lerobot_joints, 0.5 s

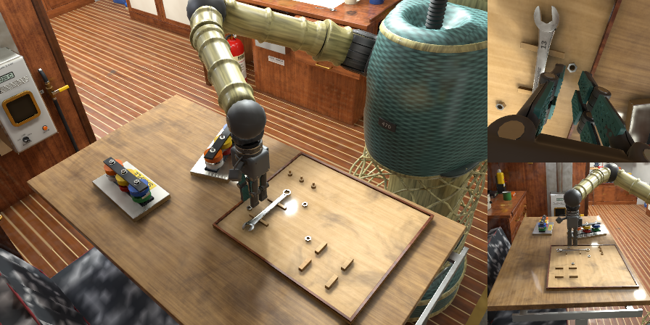R joints 118 32 70 107 -69 -80 -117, 685 -41 899, 0 -1 -100, 10 -100 1, 22. Torso joints 455. Camera 1129 587 1653, -43 -63 -64, -78 62 -9
{"j1.pos": 117.9, "j2.pos": 32.0, "j3.pos": 69.8, "j4.pos": 107.1, "j5.pos": -68.7, "j6.pos": -79.8, "j7.pos": -116.7, "grip.pos": 20, "t1.pos": 455.1}

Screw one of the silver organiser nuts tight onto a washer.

{"j1.pos": 117.6, "j2.pos": 31.9, "j3.pos": 69.4, "j4.pos": 107.2, "j5.pos": -69.1, "j6.pos": -79.1, "j7.pos": -116.5, "grip.pos": 20, "t1.pos": 455.1}
